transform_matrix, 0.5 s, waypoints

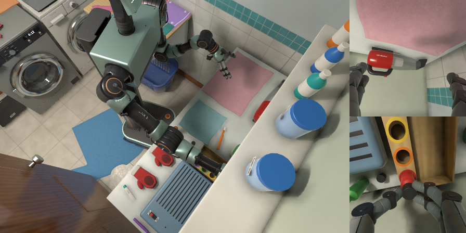R 693 -395 963, 15 -2 -99, 47 88 5, 13, tips 0 -15 145, 12 15 146, -12 15 146. L 520 240 1062, 76 0 -64, -1 100 0, 126, tips 0 75 145, 12 -74 147, -12 -74 147. Base. Camera 444 -526 2033, -12 35 -93, 94 33 0
right matrix: -0.869 0.472 0.149 0.693 0.474 0.880 -0.024 -0.395 -0.143 0.050 -0.988 0.963; gripper: 0.013; thumb: 0.000 -0.015 0.145; index: 0.012 0.015 0.146; middle: -0.012 0.015 0.146
left matrix: -0.644 -0.005 0.765 0.520 -0.004 1.000 0.004 0.240 -0.765 -0.001 -0.644 1.062; gripper: 0.126; thumb: 0.000 0.075 0.145; index: 0.012 -0.074 0.147; middle: -0.012 -0.074 0.147
base: 0.000 0.000 0.000

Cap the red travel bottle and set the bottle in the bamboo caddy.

right matrix: -0.868 0.470 0.162 0.694 0.472 0.881 -0.029 -0.395 -0.156 0.051 -0.986 0.951; gripper: 0.000; thumb: 0.000 0.002 0.137; index: 0.012 0.002 0.141; middle: -0.012 0.000 0.140
left matrix: -0.644 -0.005 0.765 0.520 -0.004 1.000 0.003 0.240 -0.765 -0.001 -0.644 1.061
